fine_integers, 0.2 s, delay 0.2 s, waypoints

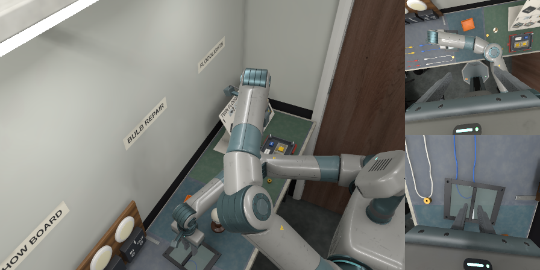R 617 190 53, 0 0 -100, 99 -14 0, 30. L 461 -5 548, 0 0 -100, 0 -100 0, 128. Base. Camera 208 673 1329, 38 -60 -71, -87 -49 -6
61667,19015,5335,23728,20569,22,2958,46058,-462,54781,-31411,3,30,12800,0,0,0

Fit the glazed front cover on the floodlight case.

61722,18914,5242,23851,20481,34,2958,46079,-511,54774,-31407,2,17,12800,-52,-30,-1
